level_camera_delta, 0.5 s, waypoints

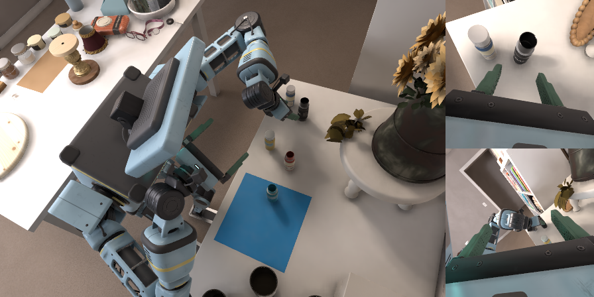R -82 638 392, 66 7 75, 66 41 -63, 110. L 113 901 660, 54 80 26, 44 0 -90, 65. Camera 993, -12 86 50, 99 14 0

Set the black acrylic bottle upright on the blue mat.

R500500500 L553568524501501499500
